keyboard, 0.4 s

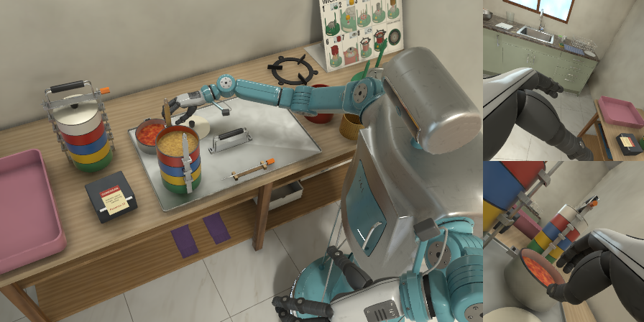R -199 1053 1043, -58 78 -22, -73 -62 -28, 30, tips 15 24 124, 21 69 125, 4 70 125. L 123 591 264, -54 54 65, 72 -10 68, 96, tips 15 12 123, 21 -106 124, 4 -106 125. Base. Camera 1137, 3 77 64, 100 -4 0

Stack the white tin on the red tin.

R> a1 f27 s1
